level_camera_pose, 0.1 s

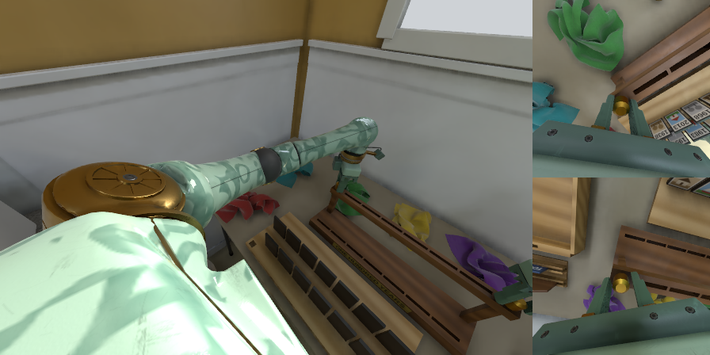R 531 463 106, 0 100 0, -91 0 42, 35. L 259 465 457, -1 100 0, -18 0 -98, 26. Base. Camera 1406, 0 68 73, 100 0 0
R633616277500600500409500542035 L565616364499600500482500402026 B500500500

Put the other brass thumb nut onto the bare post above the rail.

R633616276500600500400500498035 L565616364500600499526499403041
